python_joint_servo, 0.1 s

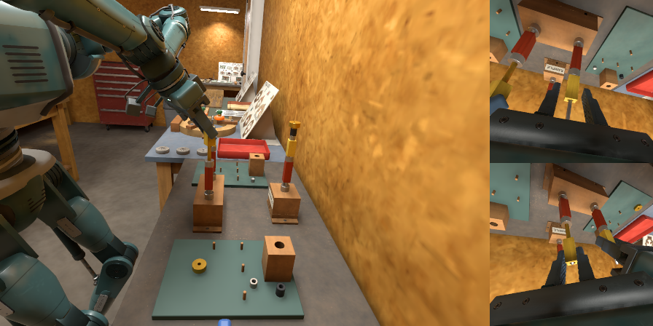R joints 113 39 -111 122 -111 52 -120, 469 -60 1045, 51 33 -80, -55 84 0, 19. L joints 108 20 -111 117 -119 76 -74, 470 41 1006, 60 3 -80, -4 100 0, 39. Torso joints 415. Base. Camera 507 -587 1203, 8 91 -40, 100 -6 7
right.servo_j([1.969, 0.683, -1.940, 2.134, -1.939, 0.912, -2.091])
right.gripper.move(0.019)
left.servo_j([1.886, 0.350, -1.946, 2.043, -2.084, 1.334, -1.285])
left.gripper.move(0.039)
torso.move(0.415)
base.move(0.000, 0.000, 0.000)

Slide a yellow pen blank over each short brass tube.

right.servo_j([1.969, 0.684, -1.940, 2.135, -1.939, 0.913, -2.090])
right.gripper.move(0.013)
left.servo_j([1.897, 0.352, -1.937, 2.079, -2.075, 1.354, -1.262])
left.gripper.move(0.041)
